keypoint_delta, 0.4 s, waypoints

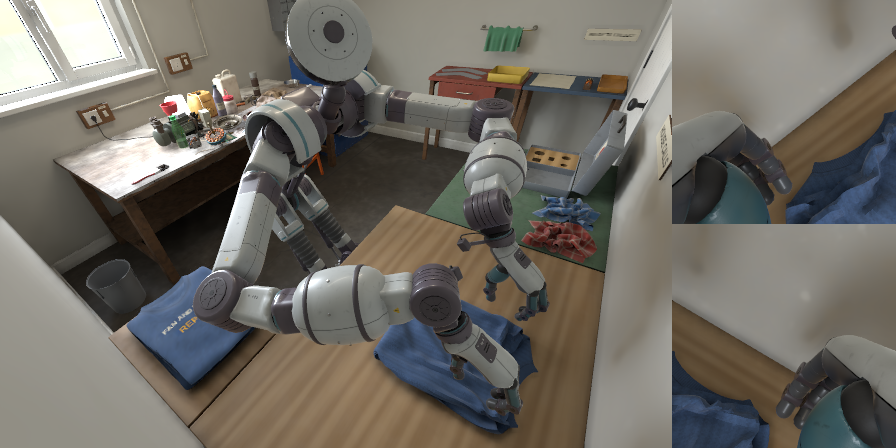R 231 668 285, -2 100 2, 77 3 -64, 51, tips 21 22 153, 30 94 155, 6 94 154. L 368 674 475, -3 100 2, -72 -3 70, 51, tips 21 -22 153, 30 -94 155, 6 -94 154. Base. Camera 797, -5 63 77, 100 8 0

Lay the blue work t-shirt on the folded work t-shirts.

R561561482494497516491503495t501497500i500503500m500504500 L542560450493495516491502498t500504500i500497500m500497500 B500500500
